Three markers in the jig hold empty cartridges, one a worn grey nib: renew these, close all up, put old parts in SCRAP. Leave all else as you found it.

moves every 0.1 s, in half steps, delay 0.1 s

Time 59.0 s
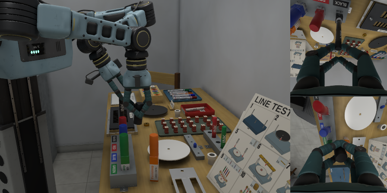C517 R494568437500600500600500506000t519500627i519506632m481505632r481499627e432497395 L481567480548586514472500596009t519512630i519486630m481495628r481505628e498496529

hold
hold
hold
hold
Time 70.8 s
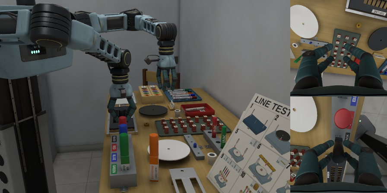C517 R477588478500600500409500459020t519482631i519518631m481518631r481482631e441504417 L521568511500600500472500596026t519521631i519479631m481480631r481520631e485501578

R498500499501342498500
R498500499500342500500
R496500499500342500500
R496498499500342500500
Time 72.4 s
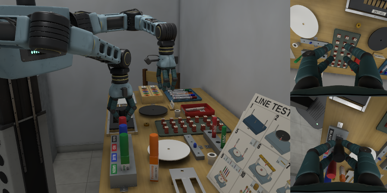C517 R477588478500600500582500557010t519487631i519514631m481513631r481487631e441508415 L521568511500600500472500596026t519521631i519479631m481480631r481520631e485501578

Rt500505500i500495500m500495500r500506500
Rt500505500i500495500m500495500r500506500
Rt500505500i500495500m500495500
Rt500501499i500499499m500498499r500502499
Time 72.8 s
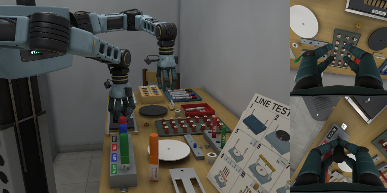C517 R477588478500600500569500572001t519492631i519509631m481509632r481493632e441508415 L521568511500600500472500596026t519521631i519479631m481480631r481520631e485501578

R498498499500508500500t500515491i500476485m500475485r500525484
R498498499500546500500t500529478i500458463m500458462r500542461e503492505
R498498499500592500500t500536468i500452444m500452443r500548442 Le500498500
R496498499500628500500t500533471i500456447
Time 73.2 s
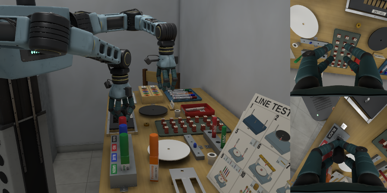C517 R477588478500600500576500564000t519498628i519504629m481504629r481497629e441507416 L521568511500600500472500596026t519521631i519479631m481480631r481520631e485502578

R496498499500646500500m500455446r500545445
R496500499500654500500t499531474i500455447
R496498499501656498500
R498498499501658498500
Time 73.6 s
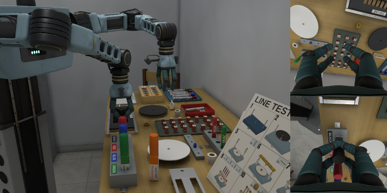C517 R477588478500600500600500494000t520499627i519505630m481504629r481497629e441506416 L521568511500600500472500596026t519521631i519479631m481480631r481520631e485501578

R498498499501658498500i500455446
R498498499500658500500
R496498499500658500500m500456447
R496498499500658500500
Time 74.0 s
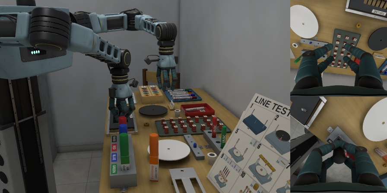C517 R477588479500600500563500422000t520501626i519505630m481503629r481497630e441505417 L521568511500600500472500596026t519521631i519479631m481480631r481520631e485501578

R496498499500658500500t499528476
R498498499500658500500i500454445
R498498499500658500500
R498498499500658500500
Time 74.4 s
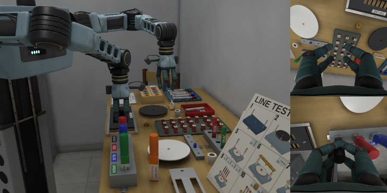C517 R477588478500600500484500401000t520501626i519506630m481503629r481497630e441504417 L521568511500600500472500596026t519521631i519479631m481480631r481520631e485501578

R496498499500658500500
R496500499501658498500i500453444
R496500499501658498500
R496498499500658500500i500453443
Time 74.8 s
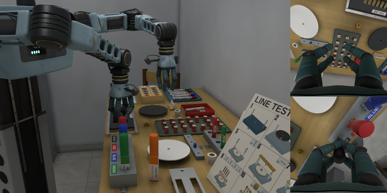C517 R477588478500600500416500445000t520501626i519506631m481503629r481497630e441503417 L521568511500600500472500596026t519521631i519479631m481480631r481520631e485501578

R498498499502658501500r500545444
R498498499502658501500
R498498499500658500500
R496498499500658500500
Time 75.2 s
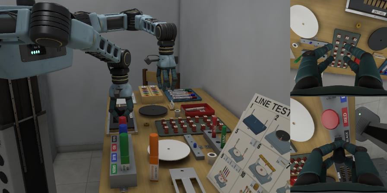C517 R477588478500600500403500526000t520501626i519507631m481503629r481496630e441502418 L521568511500600500472500596026t519521631i519479631m481480631r481520631e485501578

R496498499500658500500r500546443
R496498499500658500500e501484511
R496498499500650500500i500453444m500457449r500546444
R496498499502612501500t499519486i500459462m500464466r500539462
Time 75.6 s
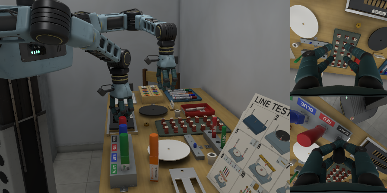C517 R477588478500600500454500589000t520501626i519507631m481501628r481496631e441500419 L521568511500600500472500596026t519521631i519479631m481480631r481520631e485501578

Rt499499499i500484488m500491493r500514489
Rt499483505i500508499m500515503r500490499
R498498499500510500500t499482505i500511500m500518504r500488500
Rt499485505
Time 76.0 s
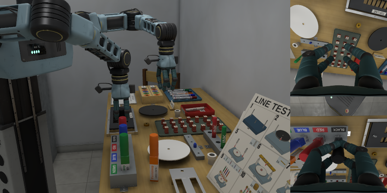C517 R477588478500600500490500600000t519493628i519509630m481505627r481491630e441499419 L521568511500600500472500596026t519521631i519479631m481480631r481520631e485501578

Ri500508501m500513503
Ri500505500m500509502
R496500499500492500500i500502500m500503501
R496500499500454500500i500499500m500499500
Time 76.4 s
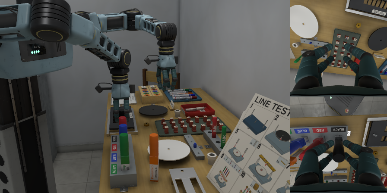C517 R477588478500600500491500600021t519482631i519519631m481520631r481483631e441499419 L521568511500600500472500596026t519521631i519479631m481480631r481520631e485501578

R496500499500408500500i500499500
R498498499500372500500i500499500m500498500
R498498499500352500500
R498498499501346498500
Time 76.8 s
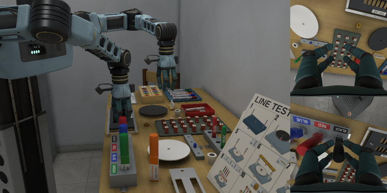C517 R477588478500600500448500586020t519482631i519518631m481518631r481482631e441501418 L521568511500600500472500596026t519521631i519479631m481480631r481520631e485501578

R496498499501344498500
R496498499501342498500
R496500499498342499500
R496500499498342499500
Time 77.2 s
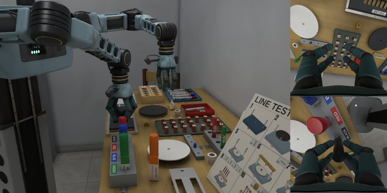C517 R477588478500600501402500520020t519482631i519518631m481518631r481482631e441503417 L521568511500600500472500596026t519521631i519479631m481480631r481520631e485501578

R498500499498342499500
R498498499501342498500
R498498499501342498500
R496500499500342500500
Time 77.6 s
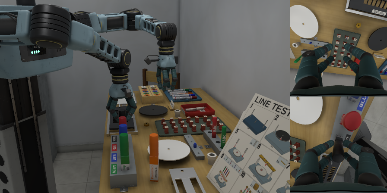C517 R477588478500600500420500440020t519482631i519518631m481518631r481482631e441504417 L521568511500600500472500596026t519521631i519479631m481480631r481520631e485501578

R496500499500342500500
R498500499500342500500
R498498499500344500500
R498498499501344498500
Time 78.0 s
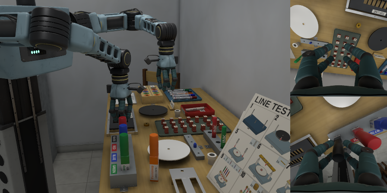C517 R477588478500600500490500400020t519482631i519518631m481518631r481482631e441506416 L521568511500600500472500596026t519521631i519479631m481480631r481520631e485501578

R496498499501342498500
R496498499501342498500
R496500499500342500500
R498500499500342500500
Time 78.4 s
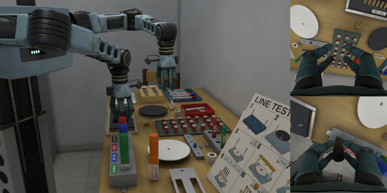C517 R477588478500600500567500426020t519482631i519518631m481518631r481482631e441506416 L521568511500600500472500596026t519521631i519479631m481480631r481520631e485501578

R498500499500342500500
R498498499500342500500
R496498499498342499500t500505500i500495500m500495500r500505500
R496498499500342500500
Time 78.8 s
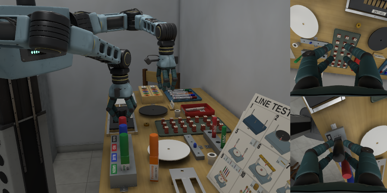C517 R477588478500600500600500500020t519482631i519518631m481518631r481482631e441507416 L521568511500600500472500596026t519521631i519479631m481480631r481520631e485501578

R496498499500350500500i500495500m500495500r500505500
R498500499500390500500t500505500i500495500m500495500r500505500
R498500499501434498500t500505500i500495500m500495500r500505500
Ri500495500m500495500r500505500
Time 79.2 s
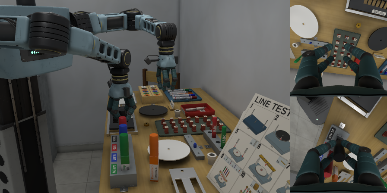C517 R477588478500600500574500567008t519488631i519512631m481512631r481488631e441508415 L521568511500600500472500596026t519521631i519479631m481480631r481520631e485501578

Rt500505500i500495500m500495500r500505500
Rt500505500i500495500m500495500r500505500
Rt500503500i500495500m500499500
R496498499500508500500t500514492i500477486m500476486r500523486
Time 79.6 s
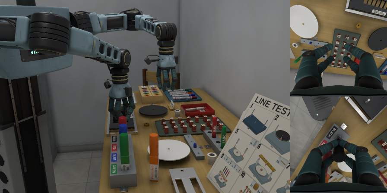C517 R477588478500600500569499572000t519493631i519508632m481508632r481493632e441508415 L521568511500600500472500596026t519521631i519479631m481480631r481520631e485501578

R496498499500546500500t500528479i500459464m500458463r500541464e503492505
R496498499500592500500t500538466i500452441m500451441r500548441 Le500498500
R498498499500628500500i500453443m500452443r500547443
R498498499500648500500t499533471i500455445m500454445r500545445
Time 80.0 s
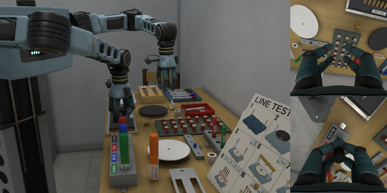C517 R477588478500600500586500552000t519498628i519504630m481503629r481497629e441506416 L521568511500600500472500596026t519521631i519479631m481480631r481520631e485501578

R498500499500654500500
R496498499502658501500i500454444
R496498499502658501500
R497498497502658501500
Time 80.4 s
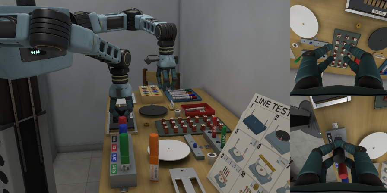C517 R477588479500600500596500474000t519498627i519505630m481503629r481497629e441506416 L521568511500600500472500596026t519521631i519479631m481480631r481520631e485501578

R496498499500658500500
R498498499500658500500i500453443
R498498499500658500500
R498498499500658500500
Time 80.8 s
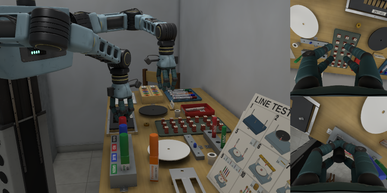C517 R477588478500600500545500411000t519498628i519505631m481503629r481497629e441505416 L521568511500600500472500596026t519521631i519479631m481480631r481520631e485501578

R496498499500658500500i500453442
R496498499500658500500t499531473
R496498499500658500500t499530474
R498500499500658500500
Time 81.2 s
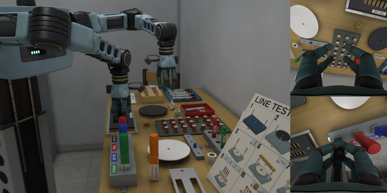C517 R477588478500600500464500407000t519500626i519505631m481503630r481497630e441504417 L521568511500600500472500596026t519521631i519479631m481480631r481520631e485501578

R498500499500658500500
R498500499500658500500
R496498499500658500500
R496498499500658500500
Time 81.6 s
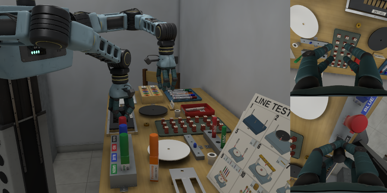C517 R477588478500600500407500464000t519500626i519506631m481503629r481497629e441504417 L521568511500600500472500596026t519521631i519479631m481480631r481520631e485501578

R496498499500658500500i500452441
R496498499500658500500e500486506
R498498499500658500500
R496498499500658500500
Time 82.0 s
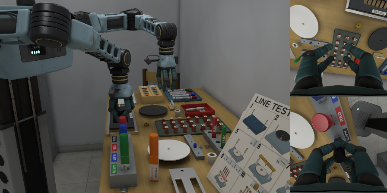C517 R477588478500600500411500545000t519500626i519506632m481503629r481497629e441502418 L521568511500600500472500596026t519521631i519479631m481480631r481520631e485501578

R498498499500658500500
R498498499500650500500t499530475i500452441m500455446r500545446
R498498499502612501500t499521485i500458460m500462464r500538464
Rt499500499i500484488m500488491r500512491
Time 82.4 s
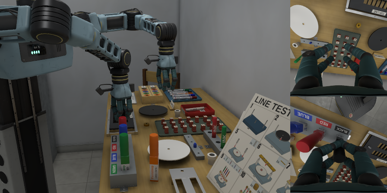C517 R477588478500600500472500596000t519500626i519507632m481503630r481497629e441500419 L521568511500600500472500596026t519521631i519479631m481480631r481520631e485501578

Rt499484505i500508499m500512501r500488501
R496498499500510500500t499482505i500511500m500515502r500485502
Ri500510500m500516503r500484503
Rt500489502m500511502r500487502
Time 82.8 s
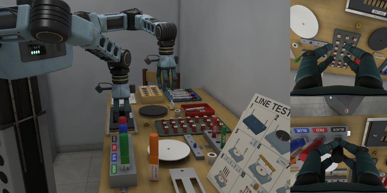C517 R477588478500600500491500600010t519487630i519513631m481512630r481489630e441500419 L521568511500600500472500596026t519521631i519479631m481480631r481520631e485501578

Rt500496501m500504501r500493501
R496500499500492500500t500499500m500501500r500498500
R496500499500454500500t500501500r500501500
R496500499500408500500
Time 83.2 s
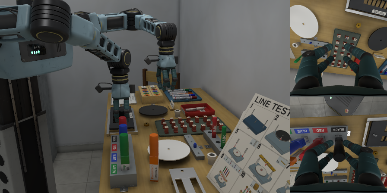C517 R477588478500600500490500599021t518481632i519518631m481518631r481480631e441500419 L521568511500600500472500596026t519521631i519479631m481480631r481520631e485501578

R498498499501370498500t500501500r500502500
R498498499501352498500
R498498499501346498500
R496498499498344499500
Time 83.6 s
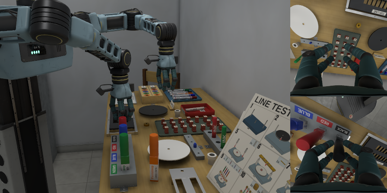C517 R477588478500600501432500573020t518482631i519518631m481518631r481482631e441502418 L521568511500600500472500596026t519521631i519479631m481480631r481520631e485501578

R496500499498342499500
R496500499498342499500
R498500499500342500500
R498498499501342498500
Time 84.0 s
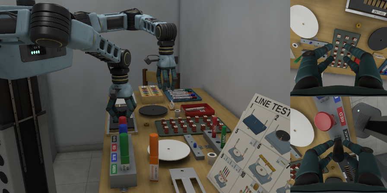C517 R477588478500600500400500499020t518482631i519518631m481518631r481482631e441503417 L521568511500600500472500596026t519521631i519479631m481480631r481520631e485501578

R498498499501342498500
R496498499501342498500
R496500499500342500500
R496500499500344500500
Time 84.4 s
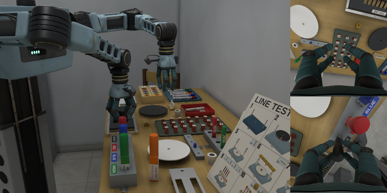C517 R477588478500600500434500425020t518482631i519518631m481518631r481482631e441505416 L521568511500600500472500596026t519521631i519479631m481480631r481520631e485501578

R498500499500344500500
R498498499501342498500
R498498499501342498500e502500501
R496498499501342498500
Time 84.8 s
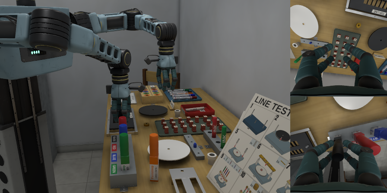C517 R477588478500600500511500401020t518482631i519518631m481518631r481482631e441506416 L521568511500600500472500596026t519521631i519479631m481480631r481520631e485501578

R496498499500342500500
R496500499498342499500
R498500499500342500500
R498500499500342500500
